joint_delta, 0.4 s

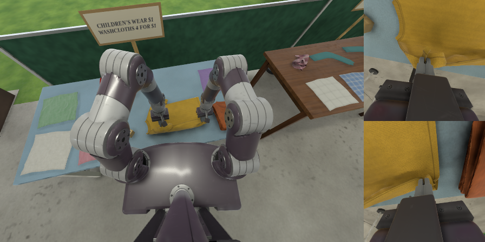R joints -6 34 43 93 0 15 -5, 372 -156 62, -9 -1 -100, 19 -98 -1, 4. L joints -17 16 46 105 0 22 27, 315 112 133, -13 4 -99, 18 -98 -6, 4. Torso joints 747. Base. Camera 2 -2 841, 42 -1 -91, -3 -100 0

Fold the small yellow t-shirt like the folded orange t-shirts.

R500517502487498491502496 L504539518474499461497502
